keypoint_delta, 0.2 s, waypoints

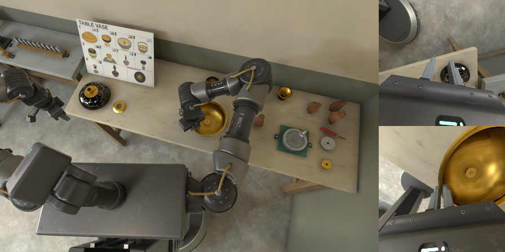R -33 992 368, 0 100 -1, 83 0 55, 8. L -623 917 409, 0 100 0, -69 0 72, 31. Base. Camera 1098, -5 93 35, 100 5 0

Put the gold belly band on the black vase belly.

R500501500478500486521500515 L500500500 B500500500
